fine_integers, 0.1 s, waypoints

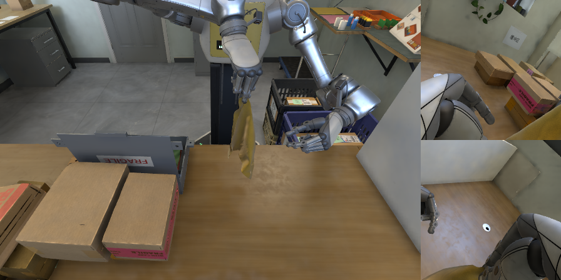R 610 -4 372, 2 -5 -100, 93 38 0, 0, tips 17 43 136, 19 55 136, 7 48 68, -11 46 60. L 619 153 234, -14 -88 -46, -99 16 1, 17, tips 15 -27 134, 16 -74 135, 7 -47 80, -11 -43 71. Base. Camera 1099 -71 682, -72 -3 -69, -3 100 -1
60986,-377,37180,17240,25703,-442,0,1715,4322,13607,1918,5540,13573,662,4820,6799,-1087,4641,5985,61882,15288,23365,14105,-16393,8481,1749,1466,-2703,13444,1638,-7415,13530,690,-4729,8049,-1074,-4339,7102,0,0,0

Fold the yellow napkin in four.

60918,-481,37193,16242,26398,-321,0,2041,6991,12539,2261,3170,12508,662,4822,6791,-1082,4556,6068,61891,15251,22974,14040,-16331,8542,1651,1440,-2754,13441,1622,-7440,13528,683,-4718,8047,-1072,-4271,7063,-3,-18,1
